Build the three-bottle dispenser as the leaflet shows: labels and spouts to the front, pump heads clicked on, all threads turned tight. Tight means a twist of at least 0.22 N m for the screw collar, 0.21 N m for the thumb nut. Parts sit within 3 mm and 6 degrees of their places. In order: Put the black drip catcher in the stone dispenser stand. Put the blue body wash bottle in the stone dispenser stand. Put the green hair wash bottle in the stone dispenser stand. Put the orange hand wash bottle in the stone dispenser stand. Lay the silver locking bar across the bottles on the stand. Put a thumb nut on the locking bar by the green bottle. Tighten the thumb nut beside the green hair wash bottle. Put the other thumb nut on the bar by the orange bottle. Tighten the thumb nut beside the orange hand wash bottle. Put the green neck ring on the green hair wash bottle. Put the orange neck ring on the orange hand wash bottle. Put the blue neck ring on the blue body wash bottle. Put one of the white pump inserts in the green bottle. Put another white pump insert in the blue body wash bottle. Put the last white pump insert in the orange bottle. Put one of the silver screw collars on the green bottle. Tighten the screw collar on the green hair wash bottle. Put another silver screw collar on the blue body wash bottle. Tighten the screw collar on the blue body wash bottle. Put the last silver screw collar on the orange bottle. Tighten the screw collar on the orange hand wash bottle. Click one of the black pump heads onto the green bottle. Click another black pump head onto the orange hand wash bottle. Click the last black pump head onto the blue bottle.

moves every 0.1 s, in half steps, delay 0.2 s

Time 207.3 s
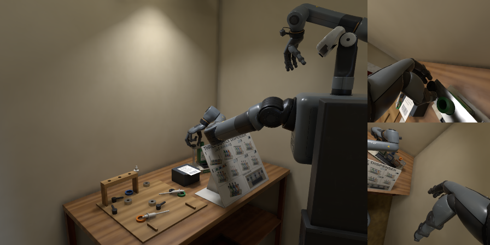C513 R640501562535592483490522597096t517487622i529606623m506607625r482607621e701478508 L521619625499600500599501510032t517478623i526429624m506429624r487460567e542579538

hold
L497500499502538499500e468490466
L497500499500570500500
L501498497500552500500
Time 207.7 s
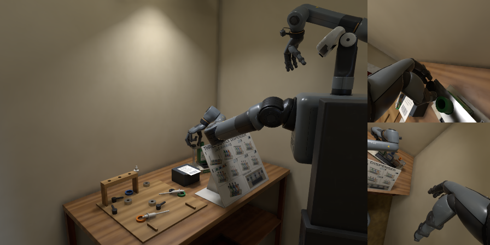C513 R641501563535592482490522597096t517487622i529606623m506607625r482607621e701478508 L521619626499600500599501510032t517478623i526429624m506429624r487460567e542579538

hold
L501500502
hold
hold
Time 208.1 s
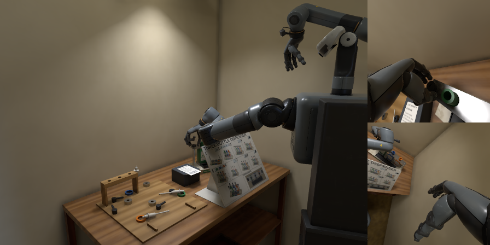C513 R640501562535592483490522597096t517487622i529606623m506607625r482607621e701478508 L521619625499600500597501476032t517478623i526429624m506429624r487460567e535576529

hold
L498500497
hold
hold
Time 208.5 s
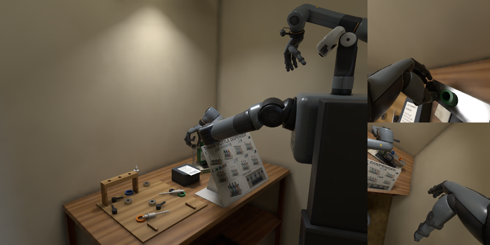C513 R640501563535592482490522597096t517487622i529606623m506607625r482607621e701478508 L521619626500600500597501476032t517478623i526429624m506429624r487460567e535576529

hold
Lt500495500i500503500m500505500
hold
Li500503500m500505500
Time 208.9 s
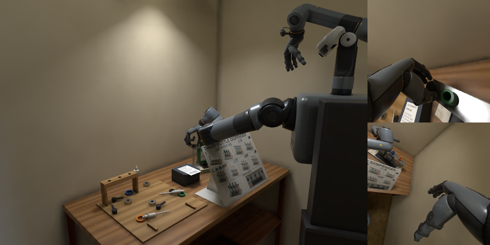C513 R640501563535592482490522597096t517487622i529606623m506607625r482607621e701478508 L521619626500600500597500476032t517478623i526429624m506429624r487460567e535576529

Lt500501500i500503500m500505500
Li500503500m500505500
Lt500499500i500499501m500501500
Lt500493499i500501500m500502499r500500499
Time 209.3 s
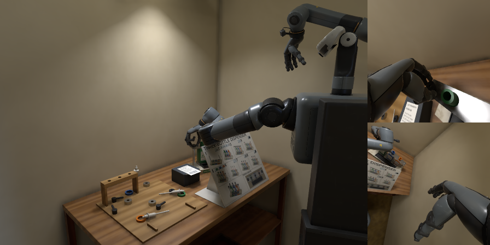C513 R640501563535592482490522597096t517487622i529606623m506607625r482607621e701478508 L521619625500600500597501476025t517475624i525432624m506435625r487460567e535576529

Lt501487497i500504499m500504498r500500497
Lt501487496i500505498m500506497
Lt501487497i500506498m500508497r500500497
L499498498500520500500r500500497
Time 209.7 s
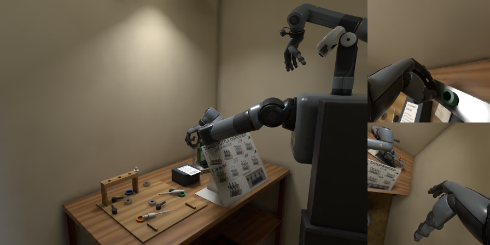C513 R640501563535592482490522597096t517487622i529606623m506607625r482607621e701478508 L521619625500600500597500476022t517472623i525433624m506435625r487460565e535576529

L497498499500552500500m500507498r500500497
L497500499500574500500r500500497
L499500498500580500500t501486497r500500497
L500500500499582498500t501485496i500506499m500507497
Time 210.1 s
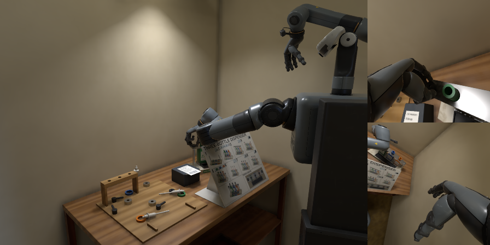C513 R641501563535592482490522597096t517487622i529606623m506607625r482607621e701478508 L521619625500600500588500452021t517473623i525434624m506436624r487460561e532575524

L498500501499582498500t501483495i499508498m500508496r500499498e473464458
L500500500500582500500m500509496
L499500498500580500500m500508497r500499499
L500500500500560500500r500499499
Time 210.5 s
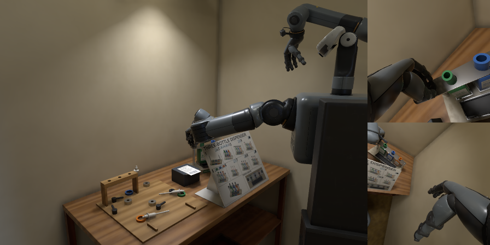C513 R640501563535592482490522597096t517487622i529606623m506607625r482607621e701478508 L521619625500600500544500410021t518472623i525433624m506436624r487459558e525569514

L500500500500528500500
Lt500486496i500506499m500507498r500499499
Lt500489497i500505499m500506498
hold
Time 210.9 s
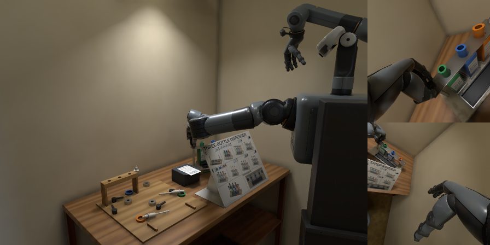C513 R640501563535592482490522597096t517487622i529606623m506607625r482607621e701478508 L521619625499600500510500401021t518472623i525433624m506436624r487458557e523564511

hold
hold
L500502500
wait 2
Lt500494499i500503500m500503499
Lt500501500i500501500m500501500
Li500499500m500499500
L502502499500492500500t500501500i500498500m500498500
L502502499500456500500t500502500i500497500m500497500e508528502
L501502502500420500500t500503500i500497500m500497500
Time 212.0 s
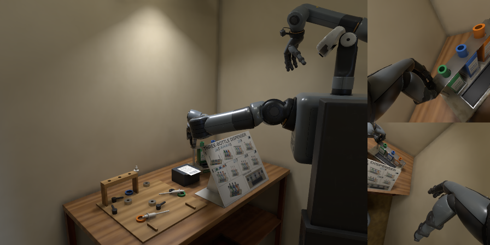C513 R640501563535592482490522597096t517487622i529606623m506607625r482607621e701478508 L521619625499600500511500401024t518474624i525432625m506435625r486457556e523564512

L502498503503400501500i500497500m500497500
L504496502503394501500i500499500m500496500r500501503
L503496501501394502500r500501505
L501498502499394503500t499501500r500501505
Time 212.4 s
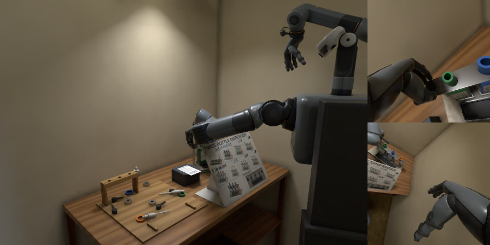C513 R640501563535592482490522597096t517487622i529606623m506607625r482607621e701478508 L521620625500600500566500425030t518477624i526428625m506431625r486457556e526571515

L503498501499396503500r500501506
L506496501501398502500r500501505e567514590
L504496502500404500500r500501504
L503496501498416501500
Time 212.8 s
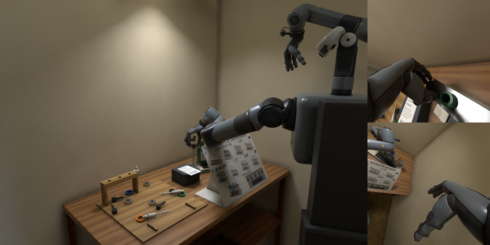C513 R640501563535592482490522597096t517487622i529606623m506607625r482607621e701478508 L521620625500600500600500495032t517477624i526429625m506429625r487459564e537579531

L503498498498450501500
L503498498498482501500
hold
hold
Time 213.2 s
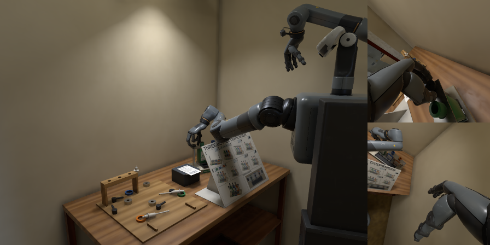C513 R641501563535592482490522597096t517487622i529606623m506607625r482607621e701478508 L521620626500600500590500543032t517478624i526429625m506429625r487460566e550578546

hold
hold
L498500501
L498500501
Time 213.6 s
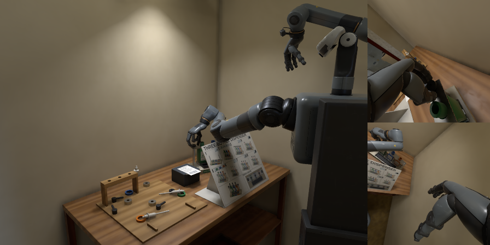C513 R640501563535592482490522597096t517487622i529606623m506607625r482607621e701478508 L521619625500600500590500544032t517478624i526429625m506429625r487460566e551578547

hold
hold
hold
hold
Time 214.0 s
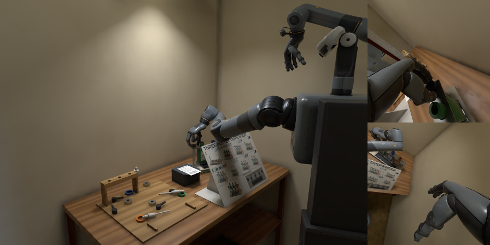C513 R640501563535592482490522597096t517487622i529606623m506607625r482607621e701478508 L521619626500600500590500544032t517478624i526429625m506429625r487460566e551578547

L498500501500538500500
L498500501500570500500e439506435
L501498497500552500500
hold
hold
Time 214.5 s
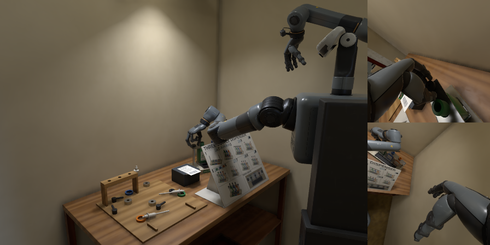C513 R641501563535592482490523597096t517487622i529606623m506607625r482607621e701478508 L521620626500600500598500519032t517478624i526429625m506429625r487460566e545579540

hold
hold
hold
L496500498500538500500
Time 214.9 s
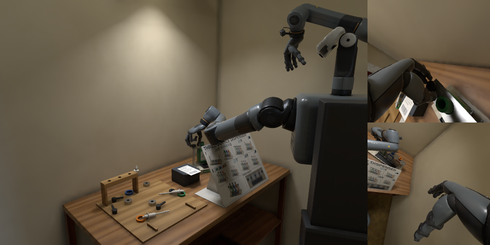C513 R640501563535592482490522597096t517487622i529606623m506607625r482607621e701478508 L521619626500600500599500510032t517478624i526429625m506429625r487460566e542579538

L496500498500572500500
L499498498500552500500
L502498499
L503500501502504499500
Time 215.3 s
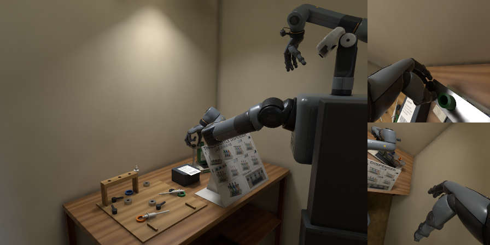C513 R641501563535592482490522597096t517487622i529606623m506607625r482607621e701478508 L521620626499600500599501484032t517478624i526429625m506429625r487460566e537578531

hold
L500500500500500500500
hold
hold
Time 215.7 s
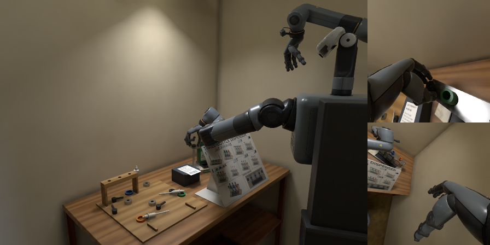C513 R641501563535592482490522597096t517487622i529606623m506607625r482607621e701478508 L521619626500600500597500475032t517478624i526429625m506429625r487460566e535578529

hold
L499500498
hold
hold
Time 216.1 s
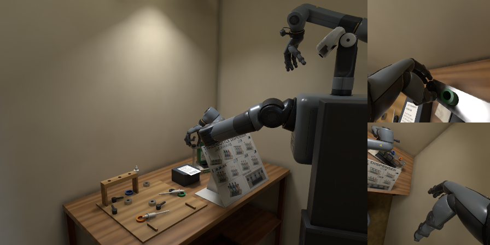C513 R640501563535592482490522597096t517487622i529606623m506607625r482607621e701478508 L521619625500600500597500475032t517478624i526429625m506429625r487460566e535578529

hold
Lt500497500i500503500m500503500
Lt500495500i500505500m500505500
Lt500495500m500505500
Lt500495500i500505500m500505500
Lt500501500i500501500m500505500
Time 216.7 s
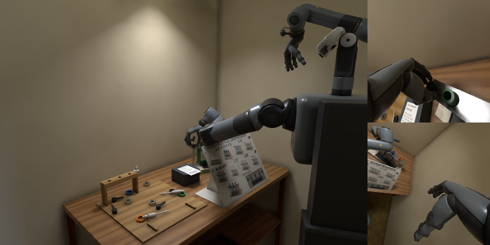C513 R640501563535592482490522597096t517487622i529606623m506607625r482607621e701478508 L521619625500600500597500475028t517475624i526431625m506431625r487460566e535578529

Lm500503500
Lt501492498i500504499m500503498
Lt502484496i499507498m500505497r500500497
L502498499500508500500
L500500500500546500500r500500497
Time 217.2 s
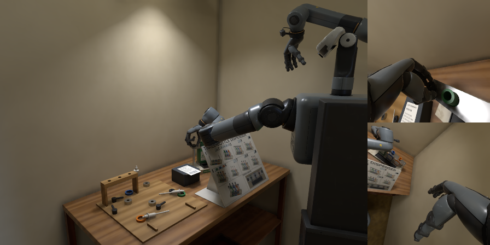C513 R640501563535592482490522597096t517487622i529606623m506607625r482607621e701478508 L521619625500600500597500475024t517475624i525434625m506436625r487460566e535578529

L498500501500586500500i499507498r500500497e455470434
L497500499499604498500m500505498r500500497
L497500499499608498500t501484496i499508498m500506498r500500497
L498500501500602500500t501483496i499510498m500507498r500500497
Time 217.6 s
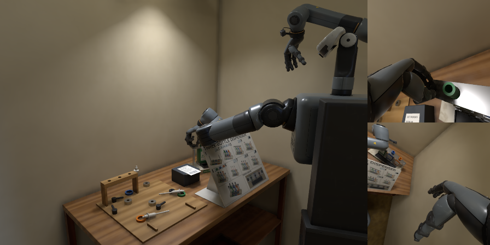C513 R641501563535592482490522597096t517487622i529606623m506607625r482607621e701478508 L521619625500600500583500445021t517473623i525434624m506436624r487460563e530575521

L500500500500596500500t501482495
L500500500502564499500r500499498
L500500500502526499500i499510497m500507497
hold
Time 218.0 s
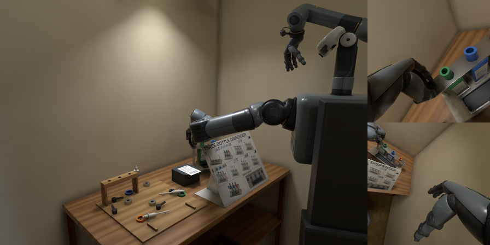C513 R640501563535592482490522597096t517487622i529606623m506607625r482607621e701478508 L521619625499600500521500402020t517472623i525434625m506436624r487460559e524567512

Lt500487496i499508497m500505498r500499499
Lt500488497i499507498m500504499
Lr500499499
Lm500504498r500499499
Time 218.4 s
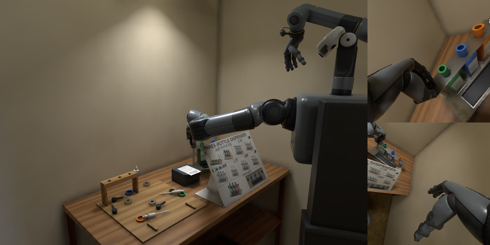C513 R640501563535592482490522597096t517487622i529606623m506607625r482607621e701478508 L521619625500600501510501401020t517472623i525434625m506437624r487459557e523566511

L503502501
Le498494501
Lt501487496m500505498
Lt501487497
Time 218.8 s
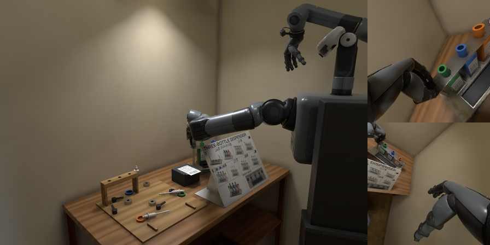C513 R640501563535592482490522597096t517487622i529606623m506607625r482607621e701478508 L521619625500600501510501401021t516472623i525434625m506436624r486457556e524566511

hold
Lt501492498i500505499m500503499
Lt500499500i500501500m500501500
Lt500501500i500499500m500499500
L503502501500498500500t500501500i500498500m500498500
L502502499500484500500t500502500i500498500m500498500
L500500500500452500500t500502500i500497500m500497500
L500498500500422500500t500503500i500497500m500496500
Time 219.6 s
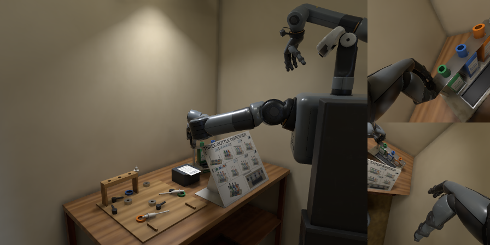C513 R640501563535592482490522597096t517487622i529606623m506607625r482607621e701478508 L521619625500600501511501401024t516474624i525432625m506435624r486457556e523565511

L501496502501410502500
L501498502501408502500r500501503
L501498502501406502500t501501500m500499500r500502506
L501498502501408502500m500499500r500502508
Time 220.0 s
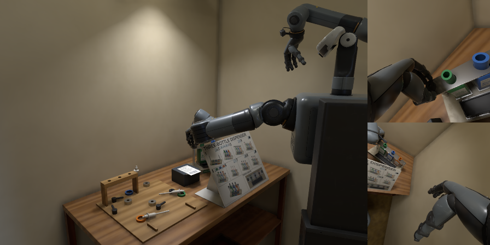C513 R640501563535592482490522597096t517487622i529606623m506607625r482607621e701478508 L521620625500600500557500418031t516477624i526429625m506430624r486457556e526570514

L501498502501408502500r500501506e549522576
L503496501498424501500r500500504
L502496499498458501500
hold
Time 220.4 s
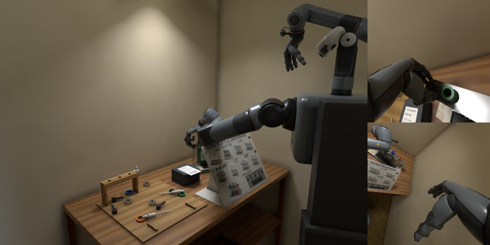C513 R640501563535592482490522597096t517487622i529606623m506607625r482607621e701478508 L521620625500600501597500474032t517478624i526429625m506429624r487460564e535577528

Lr500500501
hold
hold
hold
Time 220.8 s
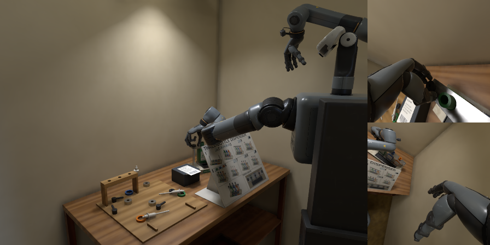C513 R640501563535592482490522597096t517487622i529606623m506607625r482607621e701478508 L521619625500600500600500493032t517478624i526429625m506429624r487459566e538578533

L501500502
hold
hold
L500498500t500498500i500502500m500501500
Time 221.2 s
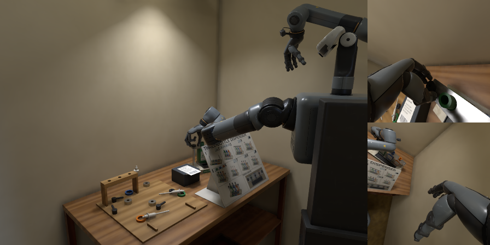C513 R640501563535592482490522597096t517487622i529606623m506607625r482607621e701478508 L521620625500600500600500493032t517478624i526429625m506429624r487459567e538578533

Lt500495500i499505500m500505500
Lt500495500i499505500
L500500500t500495500i499506500m500505500
Lt500496500i500501500m500505500
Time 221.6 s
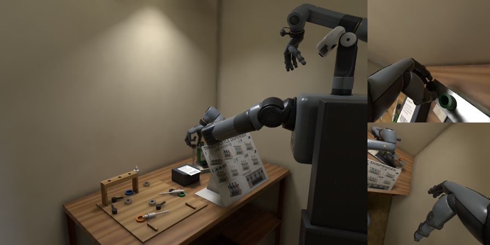C513 R640501563535592482490522597096t517487622i529606623m506607625r482607621e701478508 L521619626500600500600500492029t517476624i526431625m506431624r487459567e538578533

Lt500501500m500505500
Lt501495499i500505499m500501499
Lt501488497i499509498m500503498r500500497
L502500499500502500500t501486497i499509498m500504498
L500500500500530500500t501486496m500505498r500500497
L498500501500568500500i499509497r500500497
